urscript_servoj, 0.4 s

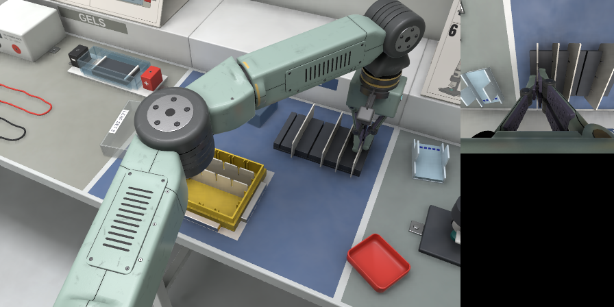R joints -4 98 89 58 83 95 140, 818 -288 49, 0 0 -100, 26 97 0, 1. Torso joints 593. Base. Camera 204 -180 676, 64 16 -75, 20 -98 -4
servoj([-0.0619, 1.7105, 1.5597, 1.0161, 1.4556, 1.6498, 2.4470])
rq_move(253)
set_torso([0.593])
set_base([0.000, 0.000, 0.0000])

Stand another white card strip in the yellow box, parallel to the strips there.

servoj([-0.0454, 1.7597, 1.5364, 0.9749, 1.4307, 1.7006, 2.4645])
rq_move(255)
set_base([0.000, 0.000, 0.0001])
